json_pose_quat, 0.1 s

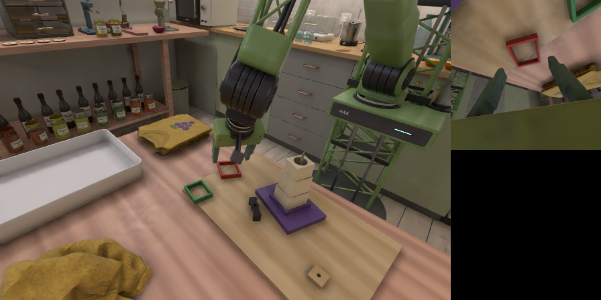R 739 -155 63, -21 -33 -92, 84 -54 0, 79. Base. Camera 1131 191 437, -61 -57 -56, -71 71 5
{"arm": {"position": [0.739, -0.155, 0.063], "rotation": [0.094, 0.861, 0.468, -0.175], "gripper": 0.079}, "base": [0.000, 0.000, 0.000]}

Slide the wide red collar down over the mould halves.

{"arm": {"position": [0.739, -0.161, 0.055], "rotation": [0.096, 0.861, 0.466, -0.182]}}
